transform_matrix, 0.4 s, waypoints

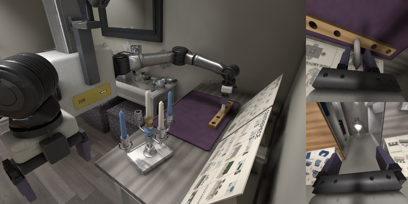R 500 -340 332, 0 0 -100, 0 100 0, 94. L 558 546 107, 1 -1 -100, -18 98 -1, 35. Base. Camera 779 -399 593, -55 68 -48, 79 62 -2
right matrix: -1.000 0.000 -0.001 0.500 0.000 1.000 0.001 -0.340 0.001 0.001 -1.000 0.332; gripper: 0.094
left matrix: -0.983 -0.184 0.005 0.558 -0.184 0.983 -0.005 0.546 -0.004 -0.006 -1.000 0.107; gripper: 0.035
base: 0.000 0.000 0.000

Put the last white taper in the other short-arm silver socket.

left matrix: -0.983 -0.184 0.005 0.558 -0.184 0.983 -0.005 0.546 -0.004 -0.006 -1.000 0.108; gripper: 0.013
